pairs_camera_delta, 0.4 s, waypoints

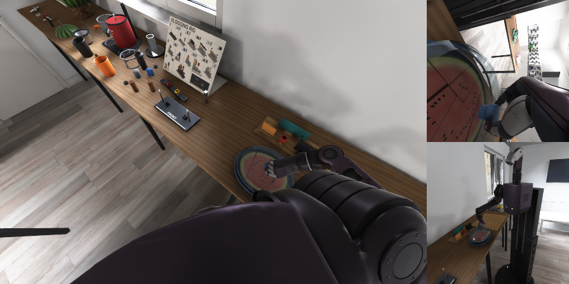R 221 97 605, -36 -6 93, -81 51 -28, 15, tips 13 20 104, 13 57 105, 5 38 53, -9 36 47, -18 35 42. Base. Head -19 61. Camera 692, 0 -48 -88

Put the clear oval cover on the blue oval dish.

position x=+0 y=+1 z=+4 grip=-15 thumb thumb_x=+2 thumb_y=+18 thumb_z=-6 index index_x=+3 index_y=-18 index_z=-6 middle middle_x=+0 middle_y=-1 middle_z=+1 ring ring_x=+0 ring_y=+0 ring_z=+0 little little_x=+0 little_y=+0 little_z=+0 | base forward=+0 left=-1 turn_left=+0.0 | head pan=+0.0 tilt=-0.1
